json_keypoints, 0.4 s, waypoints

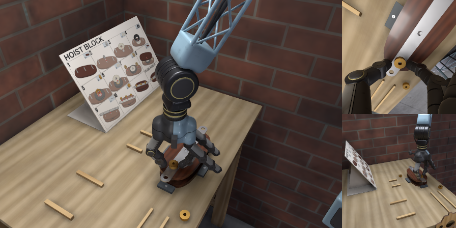R 548 263 77, 1 0 -100, -69 -72 -1, 32, tips 0 -29 176, 30 124 157, 0 26 178, -30 122 159. Camera 160 645 688, 56 -54 -63, -68 -73 2
{"arm": {"points": [547.0, 262.6, 197.0, 565.9, 281.6, 77.2, 529.9, 244.2, 76.8], "thumb": [0.0, -28.9, 176.0], "index": [30.3, 124.3, 157.2], "middle": [0.0, 26.3, 177.9], "ring": [-30.3, 122.1, 159.3]}}

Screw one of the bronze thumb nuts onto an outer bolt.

{"arm": {"points": [547.9, 262.1, 196.8, 563.4, 276.7, 76.9, 533.5, 247.7, 76.7], "thumb": [0.0, -23.8, 176.0], "index": [30.3, 124.3, 157.3], "middle": [0.0, 21.3, 177.9], "ring": [-30.3, 124.9, 156.7]}}
